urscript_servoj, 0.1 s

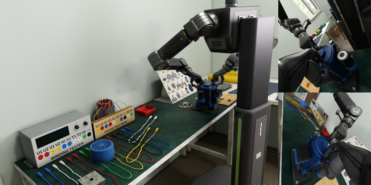R joints 3 63 -72 137 -6 -39 38, 219 -107 168, 6 8 -99, 60 80 10, 7, tips 15 26 90, 15 53 93, 6 38 53, -8 34 48, -19 34 43. L joints 47 34 -88 105 89 -56 -67, 291 7 167, -6 -8 -100, 58 81 -10, 7, tips 15 -25 91, 15 -52 92, 6 -37 53, -8 -34 48, -18 -33 43. Torso joints 871. Base. Camera -779 1151 627, 81 -50 -29, -55 -83 -8
servoj([0.0465, 1.1067, -1.2523, 2.3975, -0.1091, -0.6775, 0.6669]) # right
rq_move(232) # right
set_thumb([0.015, 0.026, 0.090]) # right
set_index([0.015, 0.053, 0.093]) # right
set_middle([0.006, 0.038, 0.053]) # right
set_ring([-0.008, 0.034, 0.048]) # right
set_little([-0.019, 0.034, 0.043]) # right
servoj([0.8267, 0.5957, -1.5318, 1.8364, 1.5581, -0.9841, -1.1750]) # left
rq_move(233) # left
set_thumb([0.015, -0.025, 0.091]) # left
set_index([0.015, -0.052, 0.092]) # left
set_middle([0.006, -0.037, 0.053]) # left
set_ring([-0.008, -0.034, 0.048]) # left
set_little([-0.018, -0.033, 0.043]) # left
set_torso([0.871])
set_base([0.000, 0.000, 0.0000])

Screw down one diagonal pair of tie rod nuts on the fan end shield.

servoj([0.5967, 1.1380, -1.6585, 2.3087, 0.6290, -0.4546, -0.0955]) # right
rq_move(227) # right
set_thumb([0.015, 0.025, 0.090]) # right
set_index([0.015, 0.055, 0.092]) # right
set_ring([-0.009, 0.035, 0.048]) # right
set_little([-0.018, 0.034, 0.043]) # right
servoj([0.6835, 0.7257, -1.4769, 2.0224, 1.1106, -0.7343, -0.5362]) # left
rq_move(222) # left
set_thumb([0.015, -0.023, 0.091]) # left
set_index([0.014, -0.055, 0.092]) # left
set_little([-0.018, -0.034, 0.043]) # left
set_base([0.000, 0.000, 0.0001])
